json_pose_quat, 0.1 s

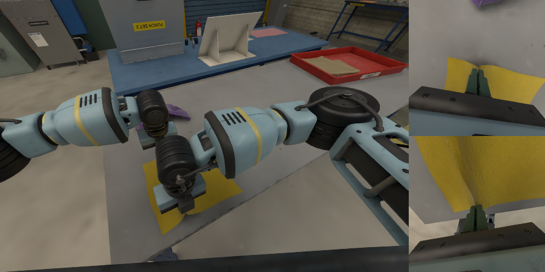R 327 47 51, -10 3 -99, 40 -91 -7, 3. L 523 134 51, 7 10 -99, 39 -92 -7, 3. Base. Head -3 48. Camera 200 -4 487, 67 -3 -74, -5 -100 0
{"right": {"position": [0.327, 0.047, 0.051], "rotation": [0.026, -0.976, -0.209, 0.048], "gripper": 0.003}, "left": {"position": [0.523, 0.134, 0.051], "rotation": [0.044, -0.979, -0.196, -0.043], "gripper": 0.003}, "base": [0.000, 0.000, 0.000], "head": [-0.052, 0.840]}

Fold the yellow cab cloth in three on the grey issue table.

{"right": {"position": [0.330, 0.040, 0.062], "rotation": [0.045, -0.975, -0.209, 0.052], "gripper": 0.004}, "left": {"position": [0.525, 0.126, 0.062], "rotation": [0.067, -0.978, -0.195, -0.040], "gripper": 0.004}}
